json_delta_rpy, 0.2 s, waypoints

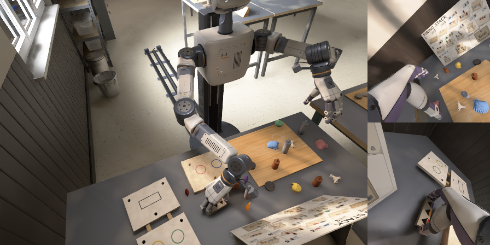R 711 -366 17, 0 0 -100, 13 -99 0, 77, tips 15 2 125, 24 93 126, 6 93 125, -10 40 60, -21 40 54. L 614 115 269, 0 0 -100, -100 0 0, 96, tips 15 12 123, 21 -106 124, 4 -106 125, -13 -107 122, -28 -104 102. Base. Camera 1032 -553 878, -68 19 -71, 34 94 -8

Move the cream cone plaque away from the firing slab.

{"right": {"position": {"x": 0.0, "y": 0.0, "z": 14.0}, "grip": 0.65, "thumb": {"thumb_x": 0.9, "thumb_y": 20.4, "thumb_z": 0.3}, "index": {"index_x": -1.2, "index_y": -9.7, "index_z": 0.8}, "middle": {"middle_x": -0.2, "middle_y": -10.8, "middle_z": -0.8}, "ring": {"ring_x": 0.0, "ring_y": 1.0, "ring_z": -2.0}, "little": {"little_x": 0.1, "little_y": 0.8, "little_z": -1.3}}}
